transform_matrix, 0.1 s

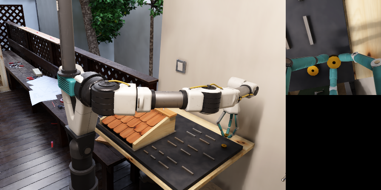R 707 -340 72, 0 0 -100, 76 -65 0, 21, tips 0 -16 200, 15 9 201, -14 8 201. Base. Camera -375 -882 764, 60 70 -39, 77 -64 3
matrix: 0.651 0.759 0.003 0.707 0.759 -0.651 -0.004 -0.340 -0.001 0.005 -1.000 0.072; gripper: 0.021; thumb: 0.000 -0.016 0.200; index: 0.015 0.009 0.201; middle: -0.014 0.008 0.201
base: 0.000 0.000 0.000

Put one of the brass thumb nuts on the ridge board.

matrix: 0.627 0.779 -0.001 0.701 0.779 -0.627 -0.001 -0.326 -0.001 0.000 -1.000 0.083; gripper: 0.006; thumb: 0.000 -0.002 0.195; index: -0.006 -0.003 0.193; middle: 0.007 -0.003 0.193
